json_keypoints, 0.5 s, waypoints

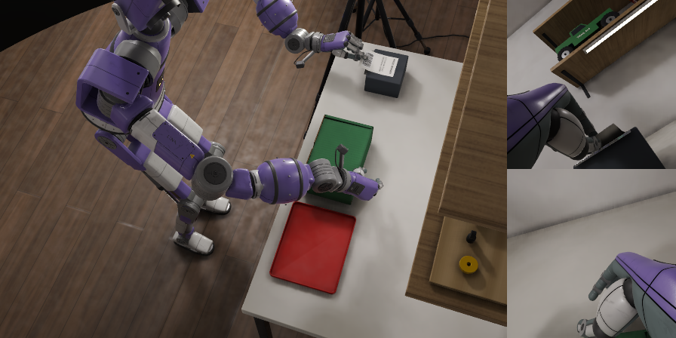R 687 -40 75, 5 71 -70, 93 -29 -23, 18, tips 15 24 124, 15 70 126, 6 44 74, -10 40 66. L 558 357 91, 89 0 -45, -45 0 -89, 0, tips 15 -41 124, 16 -52 125, 6 -43 68, -10 -40 60. Base. Camera 786 -908 1654, -24 44 -87, 94 34 -9
{"right": {"points": [681.0, -125.5, 158.2, 669.2, -34.2, 79.0, 704.9, -45.4, 70.1], "thumb": [14.8, 23.6, 124.2], "index": [14.8, 70.3, 126.0], "middle": [5.8, 43.6, 74.4], "ring": [-9.8, 40.0, 66.1]}, "left": {"points": [450.8, 357.0, 145.2, 553.3, 357.3, 82.0, 562.3, 357.4, 99.9], "thumb": [15.2, -41.1, 123.7], "index": [16.5, -52.0, 125.4], "middle": [6.2, -43.5, 67.5], "ring": [-9.5, -40.3, 59.6]}, "base": [0.0, 0.0, 0.000]}

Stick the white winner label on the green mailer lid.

{"right": {"points": [680.2, -125.8, 158.8, 668.5, -34.4, 79.5, 704.3, -45.7, 70.6], "thumb": [14.6, 23.4, 124.2], "index": [14.6, 69.3, 126.0], "middle": [5.7, 43.8, 74.8], "ring": [-9.8, 39.9, 66.1]}, "left": {"points": [447.9, 351.5, 201.8, 557.0, 352.2, 151.0, 563.9, 352.2, 169.7], "thumb": [16.1, -51.6, 119.9], "index": [18.5, -39.2, 120.4], "middle": [6.3, -44.0, 63.5], "ring": [-10.0, -41.7, 56.8]}, "base": [-0.1, 0.0, 0.000]}
